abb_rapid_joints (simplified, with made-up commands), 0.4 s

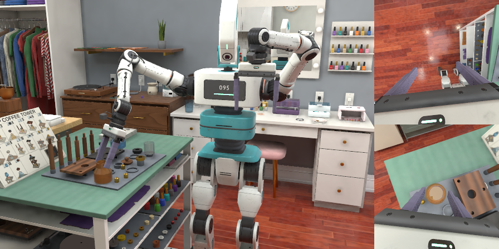R joints -44 132 13 102 83 -39 81, 530 -452 94, 37 -24 -90, -53 -84 0, 74. L joints 138 25 -123 72 -47 97 -144, 497 195 375, 0 0 -100, 0 -100 0, 128. Torso joints 391. Base. Camera 1813 364 654, -92 -30 -25, -31 95 0
T_ROB_R: MoveAbsJ [-44.2,132.4,12.9,101.8,83.2,-39.4,80.7], v10, fine, tool0;
T_ROB_R: g_MoveTo 74.2;
T_ROB_L: MoveAbsJ [138.5,25.2,-123.2,71.6,-47.2,97.0,-143.9], v10, fine, tool0;
T_ROB_L: g_MoveTo 128.0;
Set_torso [390.9];
Set_base [0.0,0.0,0.0];

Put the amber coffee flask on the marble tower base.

T_ROB_R: g_MoveTo 46.3;
Set_base [0.2,0.0,0.0];
